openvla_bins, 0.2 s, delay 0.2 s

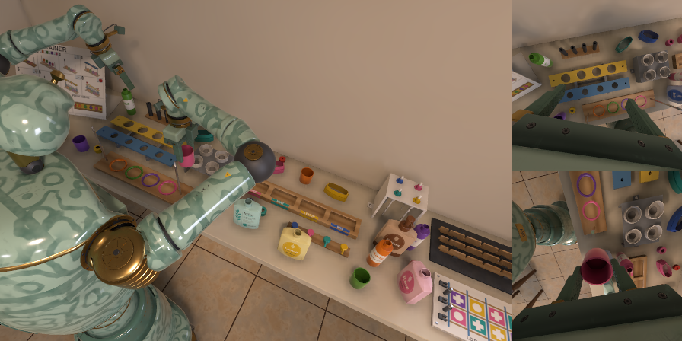R -218 -57 890, -7 67 74, 39 -66 64, 50. L -470 -327 1016, 15 50 85, 64 60 -47, 110. Base. Camera 902, 8 -67 -74

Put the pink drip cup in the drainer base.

100 130 150 127 130 131 109 128 128 128 128 128 128 255 128 128 128
